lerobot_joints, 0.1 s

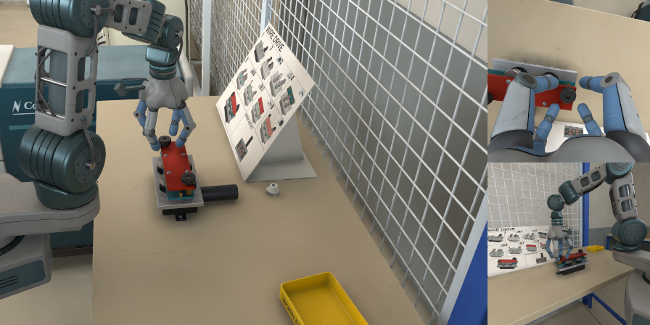R joints 21 -52 6 116 0 59 -3, 492 110 115, 0 0 -100, 83 56 -1, 58, tips 0 -39 158, 39 0 158, 0 38 158, -39 0 158. Torso joints 577. Base. Camera 24 -908 773, 48 69 -54, 84 -54 6
{"j1.pos": 20.9, "j2.pos": -52.4, "j3.pos": 6.1, "j4.pos": 115.6, "j5.pos": 0.2, "j6.pos": 58.6, "j7.pos": -2.8, "grip.pos": 36, "thumb_x.pos": 0.0, "thumb_y.pos": -38.5, "thumb_z.pos": 157.6, "index_x.pos": 39.0, "index_y.pos": 0.0, "index_z.pos": 157.7, "middle_x.pos": 0.0, "middle_y.pos": 38.3, "middle_z.pos": 157.7, "ring_x.pos": -39.0, "ring_y.pos": 0.0, "ring_z.pos": 157.7, "t1.pos": 577.5, "forward.pos": 0.0, "left.pos": 0.0, "turn_left.pos": 0.0}

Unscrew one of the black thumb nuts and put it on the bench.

{"j1.pos": 20.9, "j2.pos": -52.4, "j3.pos": 6.6, "j4.pos": 116.0, "j5.pos": 0.2, "j6.pos": 57.7, "j7.pos": -2.8, "grip.pos": 36, "thumb_x.pos": 0.0, "thumb_y.pos": -37.8, "thumb_z.pos": 157.7, "index_x.pos": 38.9, "index_y.pos": 0.0, "index_z.pos": 157.8, "middle_x.pos": 0.0, "middle_y.pos": 38.2, "middle_z.pos": 157.8, "ring_x.pos": -38.9, "ring_y.pos": 0.0, "ring_z.pos": 157.8, "t1.pos": 577.5, "forward.pos": 0.3, "left.pos": 0.0, "turn_left.pos": 0.0}
